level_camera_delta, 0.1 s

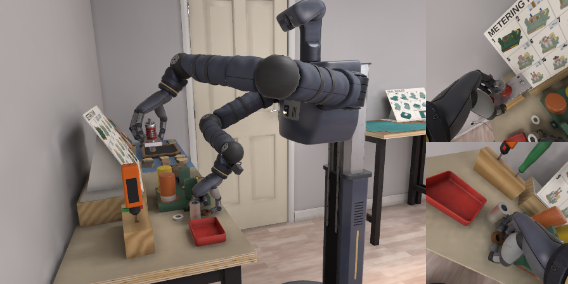R -45 427 909, 0 100 1, -97 0 -25, 16, tips 17 25 107, 17 67 107, 6 45 62, -10 43 56, -22 42 50. L -188 153 863, 0 100 0, 97 0 24, 38, tips 16 -21 124, 21 -74 126, 4 -74 126, -13 -74 122, -28 -70 109. Base. Camera 426, -1 20 98, 100 5 0

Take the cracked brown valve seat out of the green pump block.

R500503501499500500485t501505498i501493498m500499500r500500500l501499501 L501498500500500500485t501470491i499517496m500510497r500505499l500500500 B500500500
